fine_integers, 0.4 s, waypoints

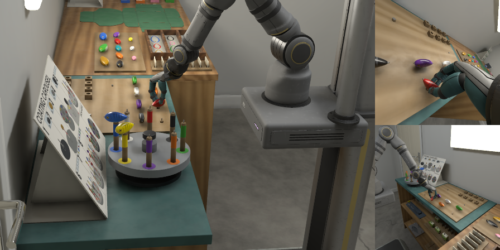R 429 -198 40, 0 0 -100, 60 -80 0, 12, tips 13 27 105, 20 50 105, 6 52 105. Base. Camera 619 1561 785, -15 -89 -43, -99 14 5
42880,-19848,4004,29820,9862,40,1152,1273,2715,10468,1976,5041,10502,587,5213,10536,0,0,0

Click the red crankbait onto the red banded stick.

44087,-18042,8443,29527,10668,38,0,1287,3225,10351,1934,4815,10430,565,5060,10504,1,-2,0
